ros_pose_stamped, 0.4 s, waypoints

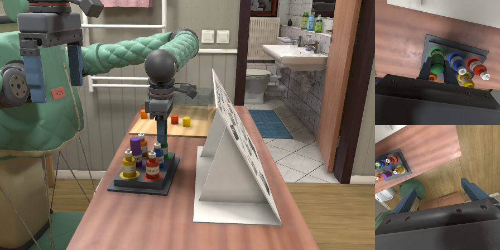R 558 -685 317, 0 0 -100, 0 -100 0, 110. L 641 -323 89, 0 1 -100, 9 -100 -1, 28. Camera 882 -1206 453, -18 93 -34, 98 19 1
right_pose: {position: {x: 0.5582, y: -0.6849, z: 0.3167}, orientation: {x: -1.000, y: 0.000, z: 0.002, w: 0.001}}
right_gripper: {position: 0.1100}
left_pose: {position: {x: 0.6409, y: -0.3231, z: 0.0886}, orientation: {x: -0.999, y: -0.044, z: 0.000, w: 0.003}}
left_gripper: {position: 0.0277}

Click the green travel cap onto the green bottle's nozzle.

right_pose: {position: {x: 0.5577, y: -0.6847, z: 0.3172}, orientation: {x: -1.000, y: 0.000, z: 0.001, w: 0.001}}
left_pose: {position: {x: 0.6406, y: -0.3228, z: 0.0884}, orientation: {x: -0.999, y: -0.044, z: -0.002, w: 0.002}}
left_gripper: {position: 0.0397}
